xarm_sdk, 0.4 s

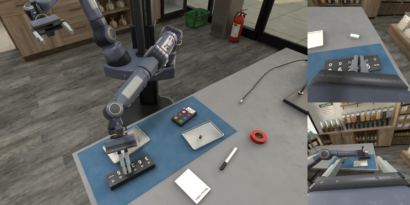R 443 -246 378, 64 74 -22, 75 -66 -3, 110. L 826 90 50, 72 32 -61, 41 -91 0, 5. Camera 1160 259 701, -73 -12 -68, -12 99 -4
right.set_servo_cartesian([443.0, -246.4, 377.7, -173.3, -77.3, 42.5])
right.set_gripper_position(850)
left.set_servo_cartesian([826.4, 90.3, 50.0, -179.9, -52.2, 24.0])
left.set_gripper_position(41)

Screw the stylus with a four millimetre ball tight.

right.set_servo_cartesian([443.1, -246.3, 377.8, -173.7, -77.3, 42.8])
left.set_servo_cartesian([826.2, 92.0, 48.8, -179.8, -51.7, -4.9])
left.set_gripper_position(24)
